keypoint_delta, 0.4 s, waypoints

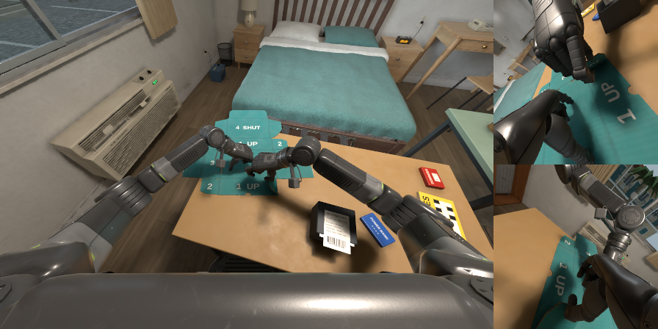R 47 548 322, -11 99 4, -96 -11 24, 22, tips 17 21 107, 17 71 108, 6 44 75, -10 40 66, -21 39 59. L -12 598 405, 1 100 1, -99 1 -16, 73, tips 15 14 122, 15 -104 124, 6 -44 75, -10 -40 66, -21 -39 60. Base. Head 0 54. Camera 1410, 0 82 57, 100 0 0

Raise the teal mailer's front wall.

R568477488521496497528505485t500501499i500498500m500500500l501500500 L498515498513498501483500496t499494501i501513503m500500500r500500500l501500500 B500500500
